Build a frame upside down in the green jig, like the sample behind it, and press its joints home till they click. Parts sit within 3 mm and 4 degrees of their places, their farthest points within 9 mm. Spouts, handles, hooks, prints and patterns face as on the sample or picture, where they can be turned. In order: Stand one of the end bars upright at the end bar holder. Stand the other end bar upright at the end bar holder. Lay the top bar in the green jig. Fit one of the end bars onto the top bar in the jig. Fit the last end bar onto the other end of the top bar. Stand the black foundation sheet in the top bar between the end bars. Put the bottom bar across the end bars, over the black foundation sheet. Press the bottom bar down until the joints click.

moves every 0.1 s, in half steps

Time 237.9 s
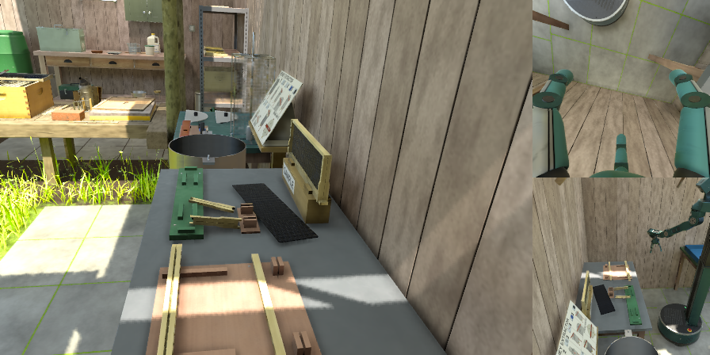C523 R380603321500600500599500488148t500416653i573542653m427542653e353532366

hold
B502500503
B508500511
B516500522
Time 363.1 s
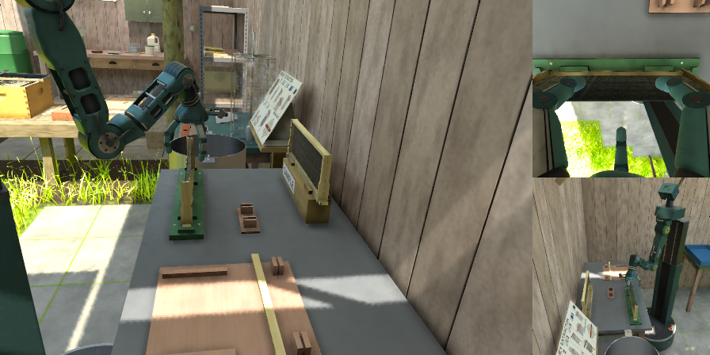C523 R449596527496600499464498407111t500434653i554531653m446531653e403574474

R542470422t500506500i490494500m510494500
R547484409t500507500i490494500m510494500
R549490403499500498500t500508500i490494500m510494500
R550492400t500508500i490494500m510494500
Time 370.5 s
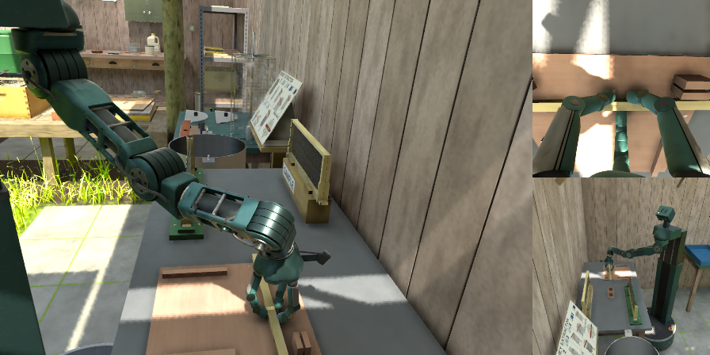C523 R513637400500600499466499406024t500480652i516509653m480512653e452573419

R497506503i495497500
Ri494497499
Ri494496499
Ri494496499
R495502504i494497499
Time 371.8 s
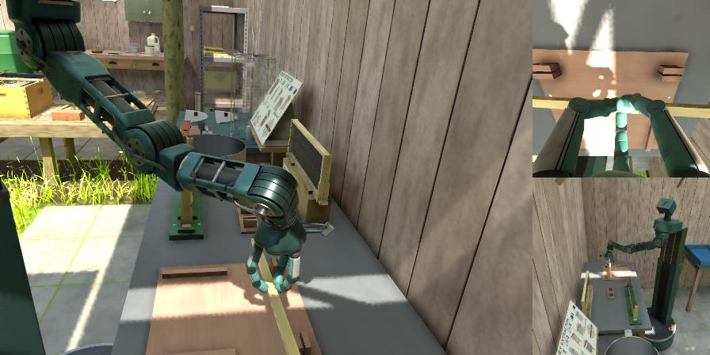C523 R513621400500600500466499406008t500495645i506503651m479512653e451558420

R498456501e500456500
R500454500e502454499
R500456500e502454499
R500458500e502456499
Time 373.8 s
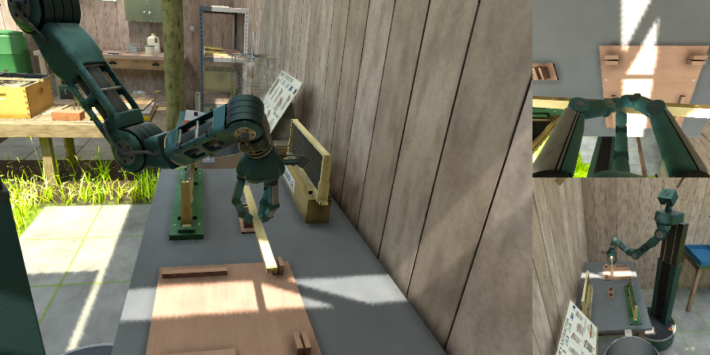C523 R502597431506600502464504407008t500495645i506503651m479512653e438567438

R461480597506502495500
R459482595505500496500
R458484597
R456486598504498499500
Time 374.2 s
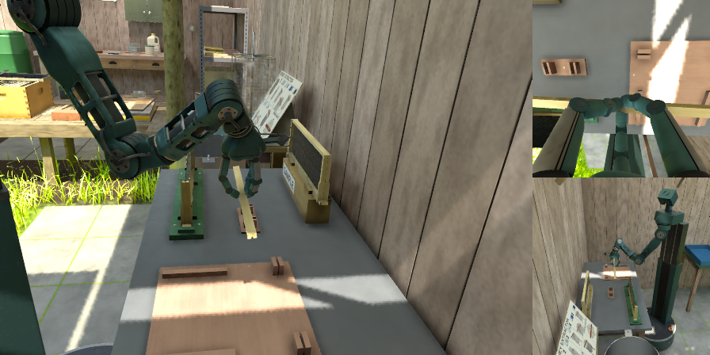C523 R494593452510599505464508407008t500495645i506503651m479512653e429575448

R455488596504498499500
R452490596504498499500
R451492595
R450492593502500499500
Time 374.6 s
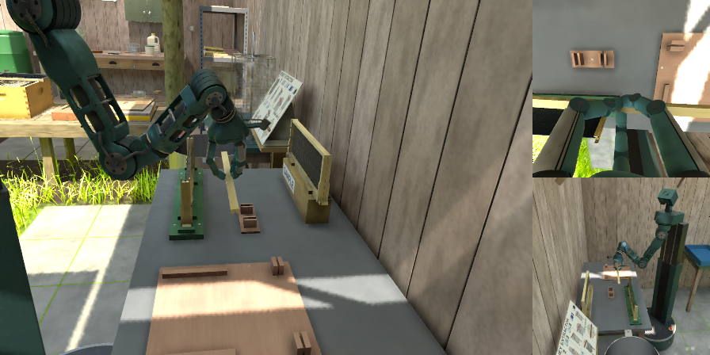C523 R483591473510599507465510407008t500495645i506503651m479512653e422580457

R448494594503500497500
R445496594503498497500
R445496594503498497500
R446498591503500497500
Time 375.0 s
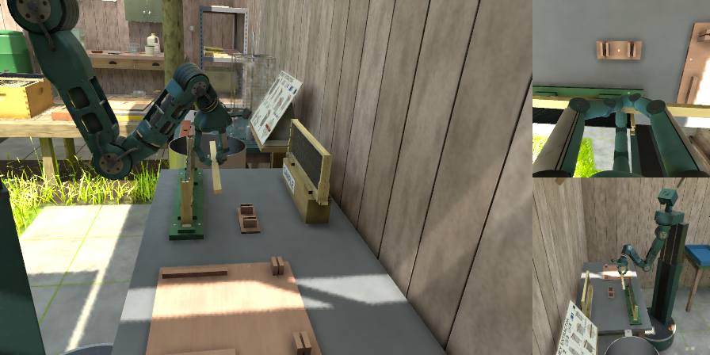C523 R472590494513599508466512407008t500495645i506503651m479512653e413583465

R443500591505500496500
R442500589505500496500
R440502588505500496500
R441504585505500496500
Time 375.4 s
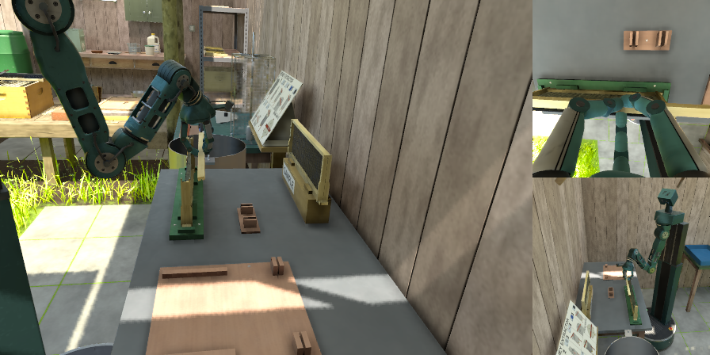C523 R459590513515598510466515407008t500495645i506503651m479512653e405585470

R442506581503500497500
R452508568503500497500
R462510552
R477510532502500499500
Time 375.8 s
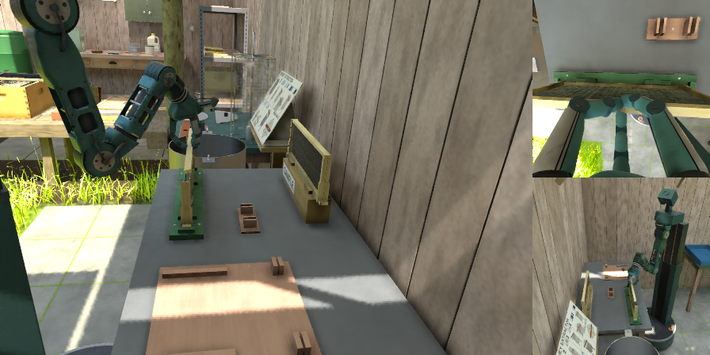C523 R449592528518598512466517408008t500495645i506503651m479512653e399585472

R490508516
hold
hold
Rt500511493
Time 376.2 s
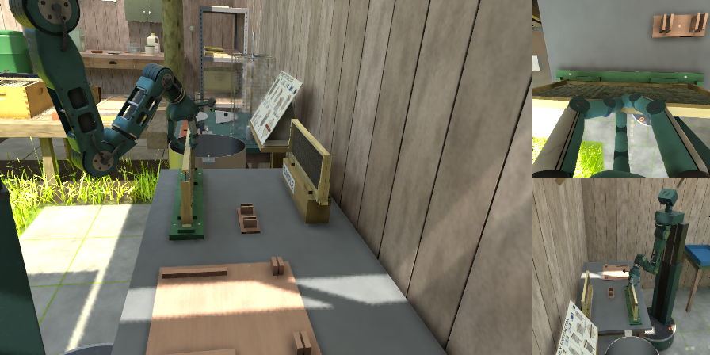C523 R447593530518598512466518408008t500495645i506503651m479512653e398585472

hold
hold
hold
hold
R500504500
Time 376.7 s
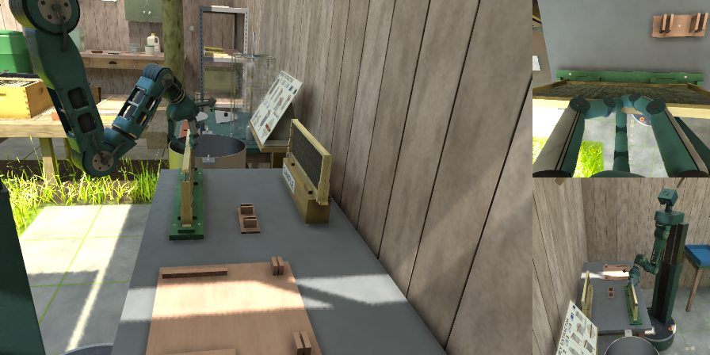C523 R448593530518598512466518408007t500495645i506503651m479512653e398585472

R500510500502500499500
R500512500
R499514498
R499514498
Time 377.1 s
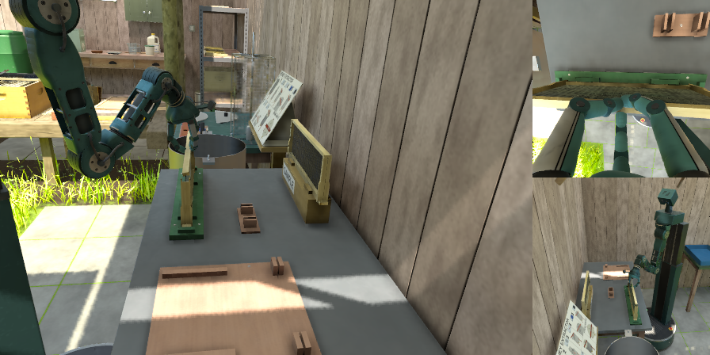C523 R447596530518597513466519408007t500495645i506503651m479512653e397586470

R500512500
R498508501
R496504501
R496502498
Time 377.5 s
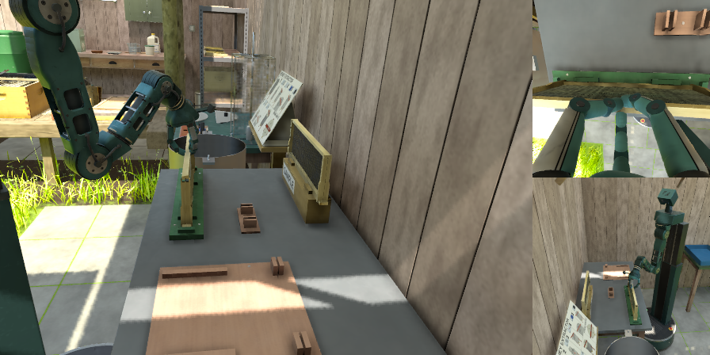C523 R447598530518597513466519408007t500495645i506503651m479512653e395586469

R496502498500500503500
R500502500498500510500
R504504502497500515500
R506506501497500518500
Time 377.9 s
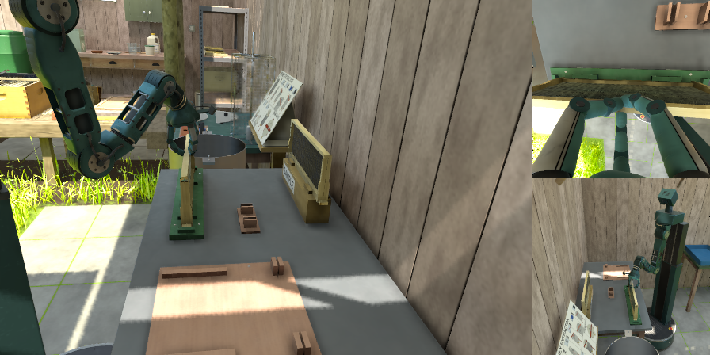C523 R447598530512599512465515408007t500495645i506503651m479512653e397586470

R506504501497500518500
R506504501498500517500
R506506501499500514500t500509494
R503508500499500508500
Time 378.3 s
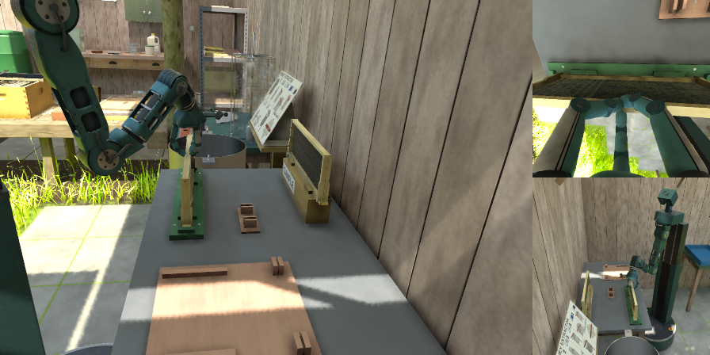C523 R448599530500599510464510407006t500496644i506503651m479512652e402584474

R500510500
hold
hold
hold
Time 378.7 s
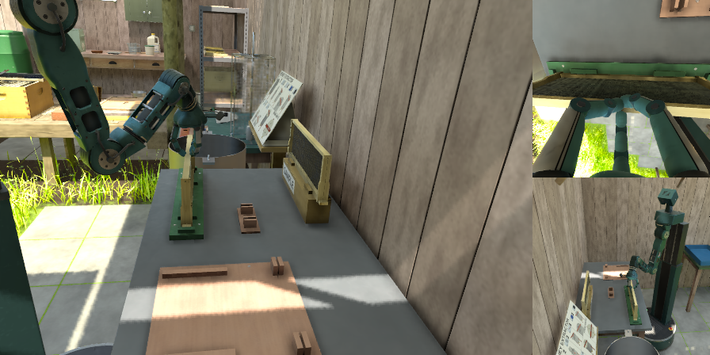C523 R448599530499599510464509407006t500496644i505503651m479512652e403584474

Rt500507495i472484474m534481476
Rt500501499i479488483m527484484
Rt500495502i486492490m520489490
Rt500489504i494497496m512493495
Rt500499500i483490487m523487487
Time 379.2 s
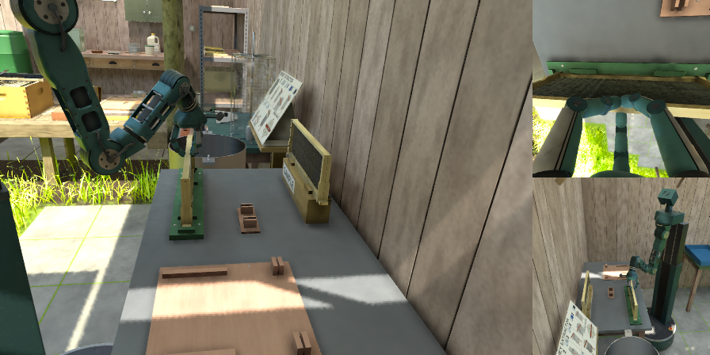C523 R448600530499599510464509407012t500489647i505503651m478513653e403584474

Rt500512493i472484475m535480476
Rt500517489i471483472m537479473
Rt500513492i471483473
Rt500511494i470483473
Rm536479474
Rt500509494i472484474m535480475
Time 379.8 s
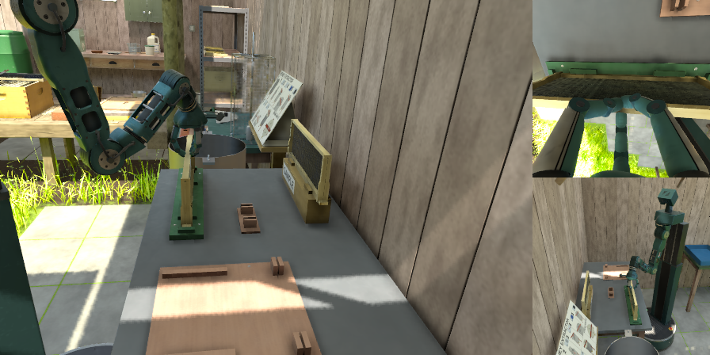C523 R448600530499599510464509407008t500494645i505503650m479512652e403584474

Rt500503497i478487482m529483482
Rt500507494i473485476m534481477
R500504500t500500499i483490486m526485485
R500502500t500487505i504502498m509495495
Rt500477508i519511502m497502500
Rt500479507i522513503m495503500
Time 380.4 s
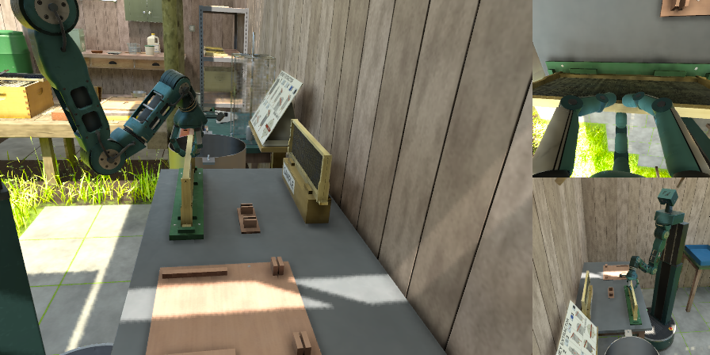C523 R448600530499600510464509407026t500478651i514508650m478513652e403584474

R500498500i522513504m494503501
R500494500i510506501
R500484500i502501500m499501500
R500476500t500499500i498499500
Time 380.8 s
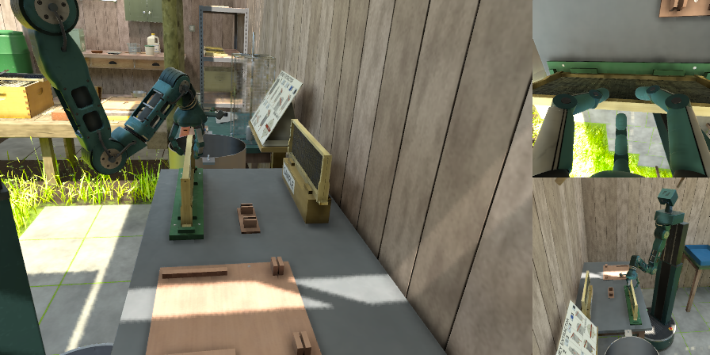C523 R448598530499599510463509407046t500470652i529516653m473515652e403584474

R500480500
hold
hold
hold
R500500490t500505500i495497500m504498500
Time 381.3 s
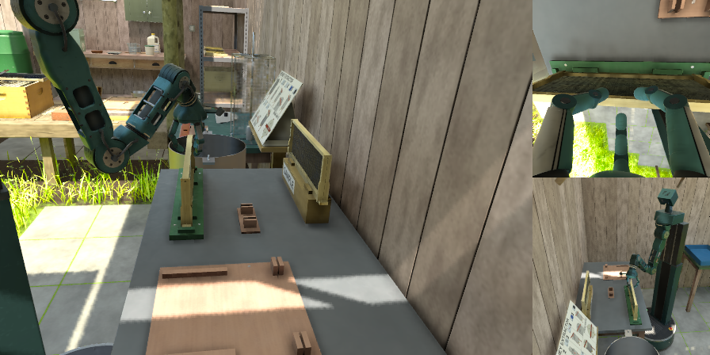C523 R448596530499599510463509407044t500470652i527515653m474515652e405584475

R502498477497500500500
R503496459i495497500m504498500
R504494442496500498500t500505500i495497500m504498500
R505492434496500498500i495497500m504498500
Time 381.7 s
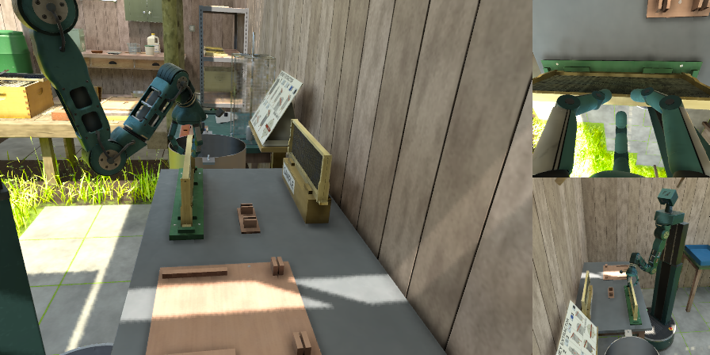C523 R448595524499600509463508407035t500475652i522513653m477513652e404584472

R504492429494500499500t500505500i495497500m504498500
R506492428493500498500t500505500i495497500m504498500
R507494430493502498500t500505500i495497500m504498500
R505496434t500505500i495497499m504498500
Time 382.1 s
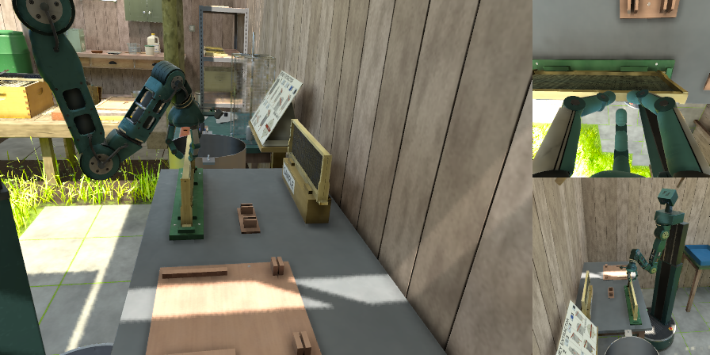C523 R450593506501600504463505407021t500482652i515509653m482510652e402585468

R504500442494500499500t500505500i495497499m504498500
R504508461t500505500i495497500m504498500
R502518477t500505500m504498500
R500524490t500505500i496498500m504498500
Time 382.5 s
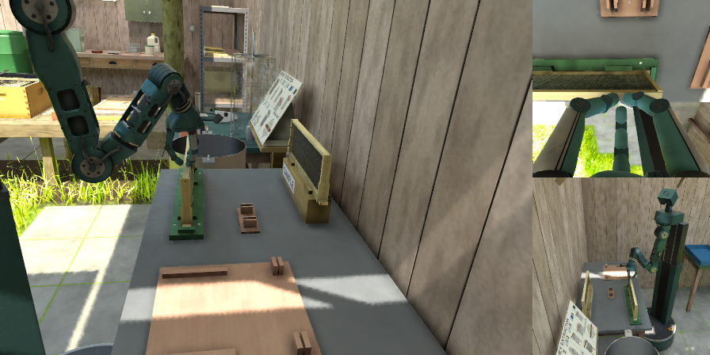C523 R450595497501600502463503407009t500488652i510506653m487508652e400586465

R499528498t500505500i495497500m504498500
R500526500t500505500i495497500m504497500
R498526501t500505500m504497500
R498528501m505497499
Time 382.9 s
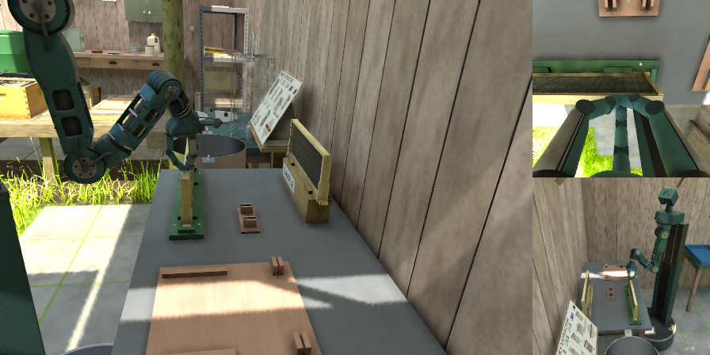C523 R450598497503600503463504407001t500492653i506503652m490506653e397586464

Rt500501499i499499499m503498498
R500522500t500511493i486492490m516491489
R500512500t500521486i474485479m528484478
R500494500t500528480i467481469m536480468
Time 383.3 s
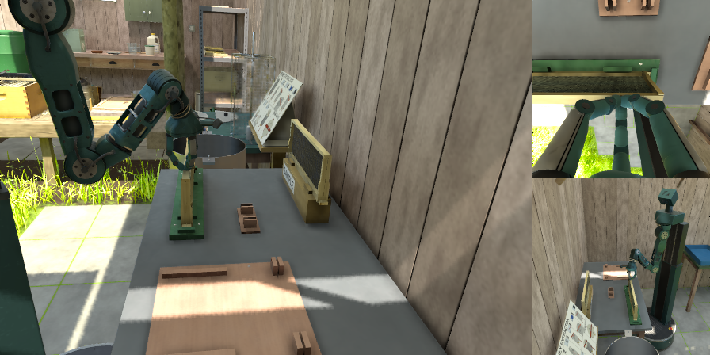C523 R450598497502600503463503407000t500493651i505503651m491505652e397586464

R501476504
R498472520t500525483i470483473m529483474
R494478536500496500500i469482472m529483473
R488486564500494500500t500527481i468481470m531482471
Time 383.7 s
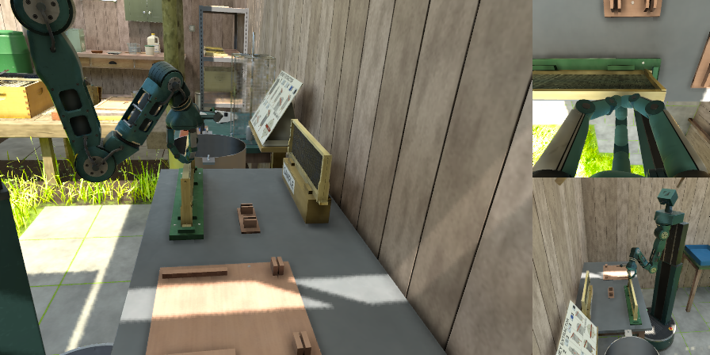C523 R450593501501600502464502407000t500494651i505503651m494503651e402585466

R487494591498492501500
R484500606498490501500
R485500611500490500500
R485500611500490500500t500524483i470483473m528484474
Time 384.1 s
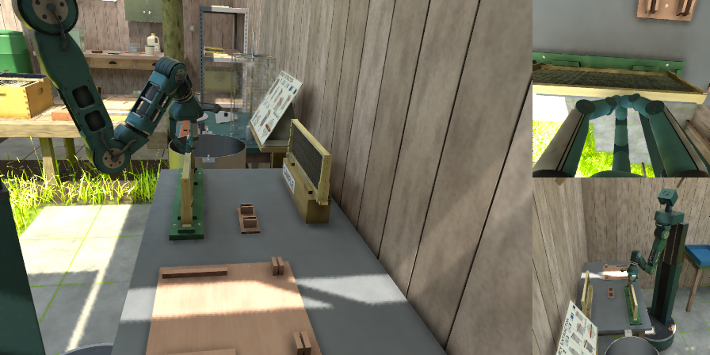C523 R446593522501600501470501404000t500494651i505503651m494503651e406583476

R484500609500490500500t500518488i477487481m522488482
R482500611501490502500t500511493i484491489m514492489
R482500611501490502500t500505497i492496495m506496495
R484500609500490500500t500500499i499499499m500500499
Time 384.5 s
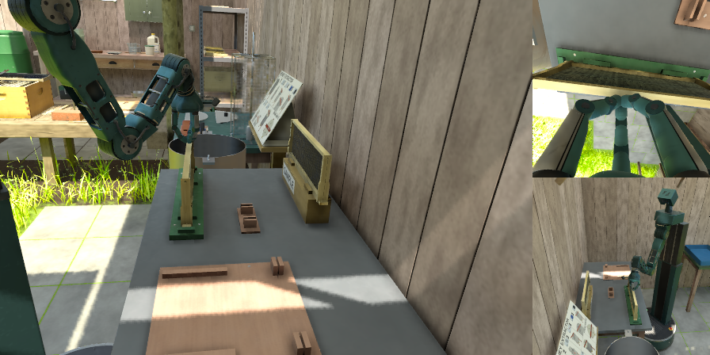C523 R443593546500600500478500403000t500493651i505503651m493504651e409579489

R484502604500490500500t500500499m500500499
R487506585503492500500i499499499
R493512560503496500500t500500501i500500501m500500501
R497520531
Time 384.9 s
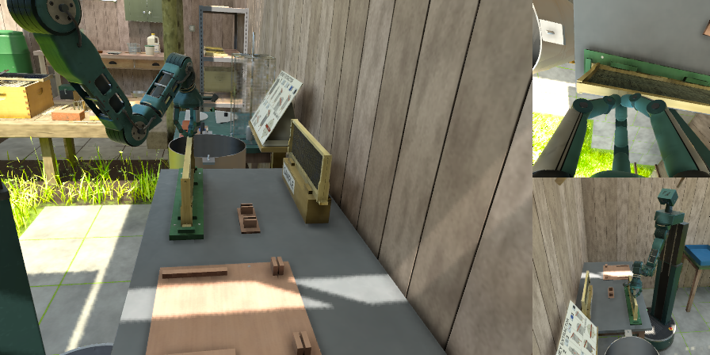C523 R440594563500600499483499401001t500491651i506504652m492505651e410574500

R499526511
R500528500t500502499m502499500
R502526499t500502499m503498500
R500528497t500503500
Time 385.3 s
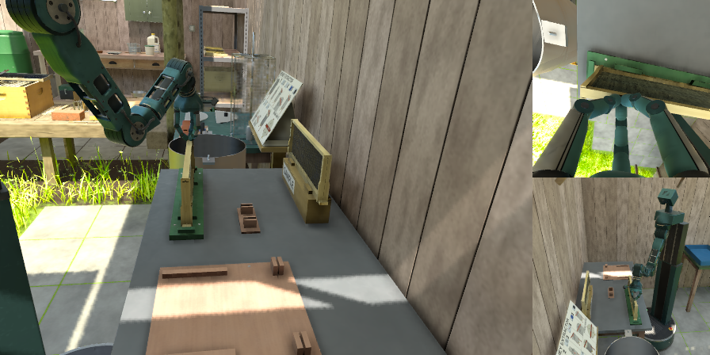C523 R440598566500600501483501401001t500491652i507504652m492505652e409574499

R500532497i499499500m504498500
R502530499t500500499i500500499m501500499
R502524499t500511493i486492491m514492491
R502512499496498501500t500521486i474485479m527485479
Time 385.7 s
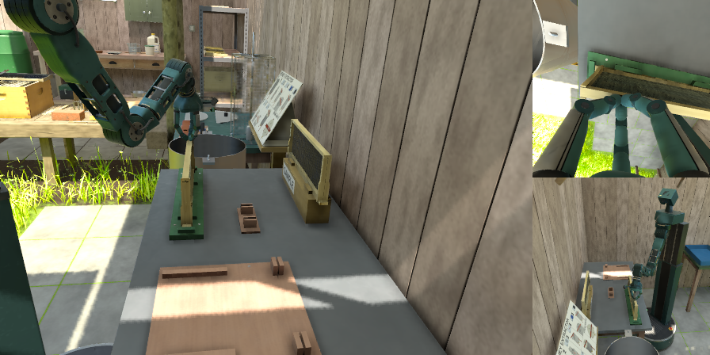C523 R440598566500600502483502401001t500491652i507504652m492505652e409574499

R500494497t500528481i467481470m533481470
R500484497498500501500
R500480497i467481470
hold
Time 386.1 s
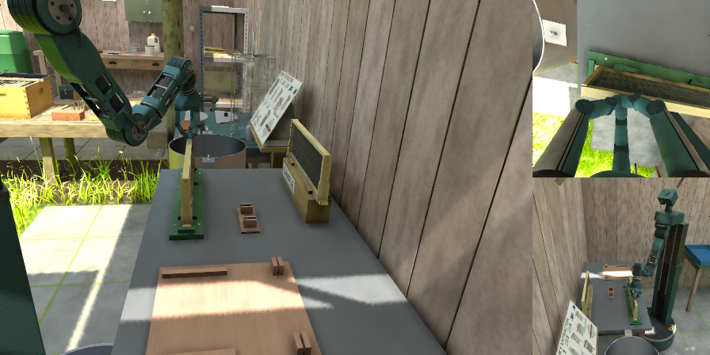C523 R440596566500600500484500401000t500494651i505503651m495503651e410574500

Rt500501502i499499502m501499502
hold
R501500502t500502499i496498498m503498499
Rt500516490i479488485m520488486
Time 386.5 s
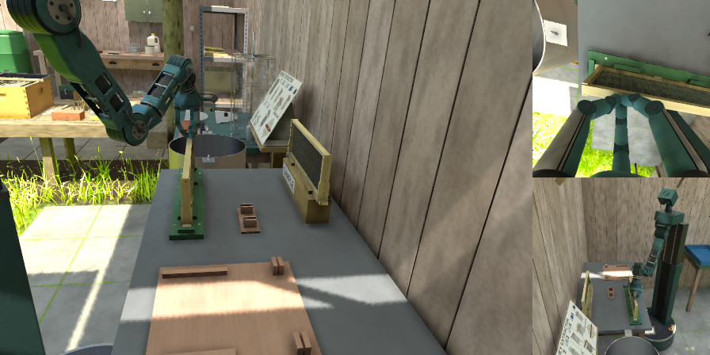C523 R440595566500600500484500401000t500492654i507504654m493504654e410574500

Rt500512494i485491491m515492491
Rt500505498i493496497m506497497
Rt500504498i494497497
Rm505497497 B500500500
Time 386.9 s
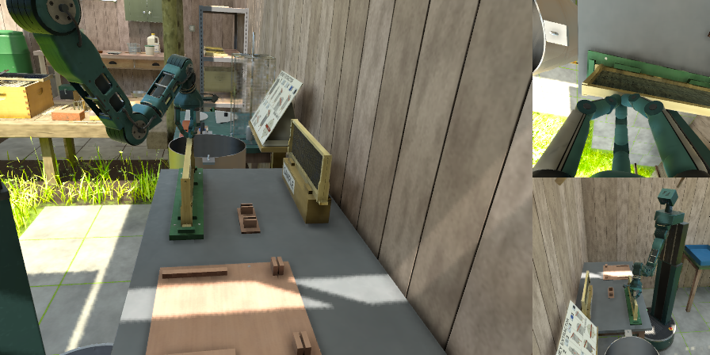C523 R440595566500600500484500401000t500492653i506504654m493504653e410574500

R498500510
R495500522
R494502536
R493508545
